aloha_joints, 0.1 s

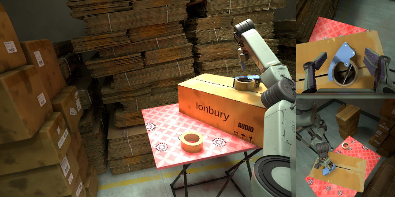R joints 91 112 -58 41 -128 114 57, 370 -665 306, -22 -41 -89, -88 48 -1, 101. Torso joints 601. Camera 296 353 586, 57 -71 -40, -80 -58 -11
[1.591, 1.954, -1.015, 0.714, -2.230, 1.994, 0.991, 0.84, 0.601]

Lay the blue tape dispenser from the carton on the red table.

[1.612, 1.923, -1.014, 0.758, -2.228, 1.987, 1.010, 0.84, 0.601]
